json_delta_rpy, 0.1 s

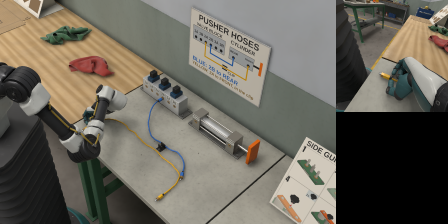R 307 -240 4, -37 23 -90, 53 85 0, 7, tips 18 31 107, 18 63 108, 6 44 74, -10 40 66, -22 39 60. Base. Camera -916 -917 1361, 71 18 -68, 24 -97 0

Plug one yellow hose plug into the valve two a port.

{"arm": {"position": {"x": -0.1, "y": 0.1, "z": -1.9}, "grip": 0.02, "index": {"index_x": 0.0, "index_y": -2.5, "index_z": 0.1}}}
